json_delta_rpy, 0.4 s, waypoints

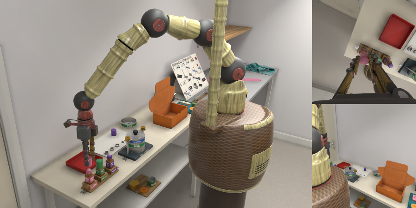R 296 613 152, 3 0 -100, 69 -73 1, 29. Base. Camera -751 1131 913, 69 -60 -40, -65 -76 1

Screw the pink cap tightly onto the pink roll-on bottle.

{"arm": {"position": {"x": -2.6, "y": 1.5, "z": -14.8}, "rotation": {"roll": -0.1, "pitch": 1.5, "yaw": 1.5}, "grip": 0.00}, "base": {"forward": 0.0, "left": -0.1, "turn_left": 0.0}}
